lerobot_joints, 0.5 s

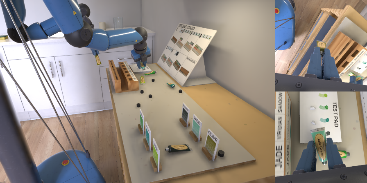R joints -13 14 74 24 -62 108, 589 -19 68, 35 45 -82, 93 -26 25, 25. L joints -12 -11 123 0 -102 -78, 386 149 141, 17 -4 -99, 99 0 17, 8. Torso joints 778. Base. Camera -3 -861 387, 50 75 -43, 83 -56 -3
{"right_j1.pos": -12.7, "right_j2.pos": 14.4, "right_j3.pos": 73.6, "right_j4.pos": 23.9, "right_j5.pos": -62.2, "right_j6.pos": 108.0, "right_grip.pos": 27, "left_j1.pos": -12.1, "left_j2.pos": -11.2, "left_j3.pos": 122.7, "left_j4.pos": 0.1, "left_j5.pos": -101.6, "left_j6.pos": -78.1, "left_grip.pos": 8, "t1.pos": 778.1, "forward.pos": 0.0, "left.pos": 0.0, "turn_left.pos": 0.0}

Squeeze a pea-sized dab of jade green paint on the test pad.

{"right_j1.pos": -4.0, "right_j2.pos": 12.3, "right_j3.pos": 81.2, "right_j4.pos": 8.2, "right_j5.pos": -85.4, "right_j6.pos": 76.9, "right_grip.pos": 24, "left_j1.pos": -12.2, "left_j2.pos": -11.2, "left_j3.pos": 122.7, "left_j4.pos": 0.1, "left_j5.pos": -101.6, "left_j6.pos": -78.1, "left_grip.pos": 0, "t1.pos": 778.1, "forward.pos": -0.1, "left.pos": 0.0, "turn_left.pos": 0.0}
